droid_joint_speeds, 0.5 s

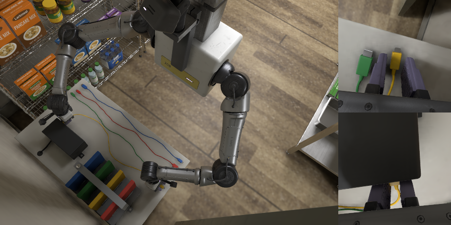R joints 57 55 -79 89 -113 68 -144, 528 -370 57, 11 0 -99, 1 -100 0, 17. L joints 45 33 -72 94 43 -103 153, 463 219 18, -4 35 -93, 99 11 0, 25. Torso joints 453. Base. Camera 629 298 1267, -37 -21 -91, -63 78 7

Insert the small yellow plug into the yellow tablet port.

[-0.01, 0.01, 0.00, 0.03, -0.01, 0.00, 0.02, 1.00, 0.00, 0.00, 0.00, 0.01, 0.00, -0.01, 0.01, 1.00, 0.000, 0.000, 0.000, 0.000]
